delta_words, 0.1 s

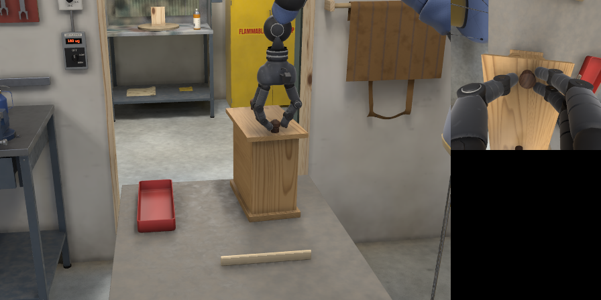R 141 493 1598, 0 100 -2, -97 0 -23, 27, tips 0 -25 176, 15 24 178, -15 24 178. Base. Camera 797, 0 34 94, 100 1 0

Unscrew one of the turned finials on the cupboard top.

R down 1 away 1 ccw 2 close 8t500504500i500495500m500495500 B500500500
